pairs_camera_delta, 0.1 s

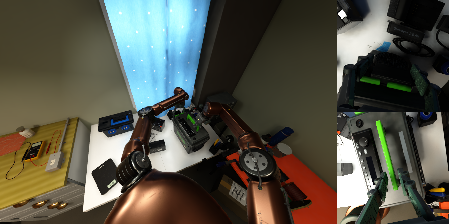R 227 109 892, -12 49 87, 90 -32 30, 28. L 109 37 1120, 6 76 65, 90 -33 30, 94. Camera 1010, 0 -68 -74

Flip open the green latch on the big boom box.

R: position x=+0 y=+0 z=-1 rotation rx=+0.4 ry=+0.0 rz=+0.0 grip=-28 | L: position x=+0 y=-1 z=+0 grip=-26
